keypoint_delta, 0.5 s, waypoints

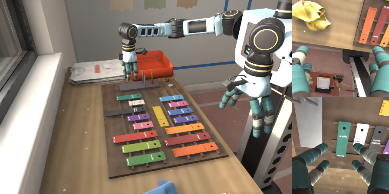R -85 488 973, -1 100 0, 33 0 -95, 45, tips 19 -30 131, 19 31 131, -19 30 131, -19 -30 131. L 264 363 469, 0 100 0, -36 0 93, 112, tips 19 66 131, 19 -66 131, -19 -66 131, -19 66 131. Base. Camera 1434, -1 54 84, 100 1 0

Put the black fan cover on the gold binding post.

R500501501496500503498500494t500499499i500500500m500500500r500500500 B547625454
